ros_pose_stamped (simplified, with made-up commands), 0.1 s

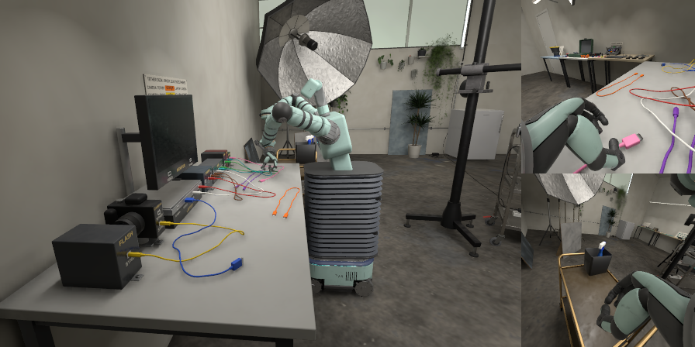R 440 -409 142, 29 -41 -87, -82 -57 0, 0, tips 14 32 91, 16 47 91, 5 37 62. L 423 351 45, 39 54 -75, 81 -59 0, 15, tips 14 -20 90, 14 -59 92, 5 -37 63. Base. Camera 315 1719 423, 10 -96 -27, -100 -9 -2
right_pose: {position: {x: 0.4405, y: -0.4086, z: 0.1419}, orientation: {x: 0.857, y: -0.446, z: 0.231, w: 0.120}}
right_gripper: {position: 0.0000}
right_thumb: {thumb_x: 0.0143, thumb_y: 0.0319, thumb_z: 0.0908}
right_index: {index_x: 0.0155, index_y: 0.0469, index_z: 0.0913}
right_middle: {middle_x: 0.0046, middle_y: 0.0365, middle_z: 0.0624}
left_pose: {position: {x: 0.4228, y: 0.3508, z: 0.0447}, orientation: {x: -0.832, y: -0.425, z: -0.317, w: 0.162}}
left_gripper: {position: 0.0152}
left_thumb: {thumb_x: 0.0138, thumb_y: -0.0200, thumb_z: 0.0903}
left_index: {index_x: 0.0140, index_y: -0.0591, index_z: 0.0915}
left_middle: {middle_x: 0.0055, middle_y: -0.0366, middle_z: 0.0626}
base: {forward: 0.0000, left: 0.0000, turn_left: 0.000}

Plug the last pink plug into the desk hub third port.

right_pose: {position: {x: 0.4405, y: -0.4088, z: 0.1418}, orientation: {x: 0.857, y: -0.446, z: 0.231, w: 0.120}}
right_thumb: {thumb_x: 0.0142, thumb_y: 0.0321, thumb_z: 0.0907}
right_index: {index_x: 0.0153, index_y: 0.0470, index_z: 0.0913}
right_middle: {middle_x: 0.0047, middle_y: 0.0367, middle_z: 0.0624}
left_pose: {position: {x: 0.4282, y: 0.3589, z: 0.0354}, orientation: {x: -0.831, y: -0.429, z: -0.316, w: 0.163}}
left_gripper: {position: 0.0155}
left_thumb: {thumb_x: 0.0136, thumb_y: -0.0201, thumb_z: 0.0905}
left_index: {index_x: 0.0140, index_y: -0.0593, index_z: 0.0916}
left_middle: {middle_x: 0.0055, middle_y: -0.0366, middle_z: 0.0627}
